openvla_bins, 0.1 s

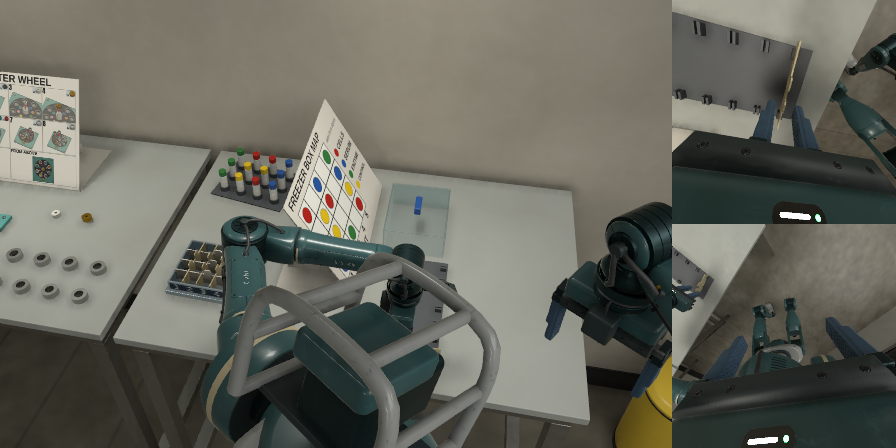R 325 167 806, 2 73 68, 69 48 -54, 110. L 135 226 1312, 3 73 68, -21 67 -71, 24. Base. Camera 1122, -2 -73 -68

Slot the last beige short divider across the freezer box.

128 128 128 128 128 128 255 128 132 131 128 128 128 56 128 128 128
